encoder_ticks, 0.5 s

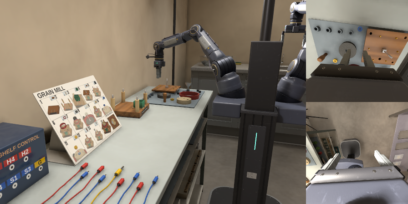R joints -7 9 16 84 -21 95 23, 403 -189 399, 0 0 -100, 0 -100 0, 110. L joints 32 43 -56 59 30 73 16, 322 694 154, 0 0 -100, 100 5 0, 38. Torso joints 589. Base. Camera -1473 77 474, 90 33 -27, 35 -94 0
1964,2154,2225,3003,1810,3128,2305,110,2414,2536,1414,2724,2385,2874,2227,38,589,0,0,2048

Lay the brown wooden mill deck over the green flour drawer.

1964,2153,2225,3004,1810,3128,2305,110,2412,2656,1453,2479,2397,2981,2391,38,589,0,0,2048
